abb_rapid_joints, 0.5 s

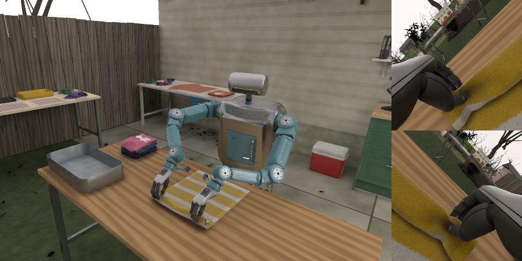R joints 100 20 -116 73 41 -44 85, 699 -117 842, 21 1 -98, 98 4 21, 8, tips 17 38 123, 22 61 125, 4 61 125. L joints 58 12 -40 74 9 -65 36, 698 124 843, 22 0 -98, -98 2 -22, 8, tips 16 -38 123, 21 -60 125, 4 -61 125. Torso joints 244. Base. Camera 1403 690 1576, -72 -60 -34, -64 76 2
T_ROB_R: MoveAbsJ [99.8,20.0,-116.1,73.4,40.6,-43.6,84.9], vmax, fine, tool0;
T_ROB_R: g_MoveTo 8.2;
T_ROB_R: Set_thumb [16.6,37.7,123.0];
T_ROB_R: Set_index [21.6,60.5,125.0];
T_ROB_R: Set_middle [4.4,61.3,125.1];
T_ROB_L: MoveAbsJ [57.6,11.7,-39.6,74.4,9.1,-64.7,35.7], vmax, fine, tool0;
T_ROB_L: g_MoveTo 7.9;
T_ROB_L: Set_thumb [16.3,-37.6,122.6];
T_ROB_L: Set_index [20.7,-60.0,125.1];
T_ROB_L: Set_middle [4.3,-61.0,125.1];
Set_torso [244.4];
Set_base [0.0,0.0,0.0];

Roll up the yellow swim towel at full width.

T_ROB_R: MoveAbsJ [96.5,27.4,-113.8,91.4,12.8,-56.1,103.3], vmax, fine, tool0;
T_ROB_R: g_MoveTo 0.0;
T_ROB_R: Set_thumb [16.5,46.8,119.7];
T_ROB_R: Set_index [21.0,52.2,122.2];
T_ROB_R: Set_middle [4.6,56.5,123.1];
T_ROB_L: MoveAbsJ [47.3,17.4,-40.9,92.4,-4.1,-61.2,45.1], vmax, fine, tool0;
T_ROB_L: g_MoveTo 0.0;
T_ROB_L: Set_thumb [16.2,-46.1,119.7];
T_ROB_L: Set_index [20.8,-52.3,122.7];
T_ROB_L: Set_middle [4.6,-56.4,123.1];
Set_base [-0.1,0.0,0.0];
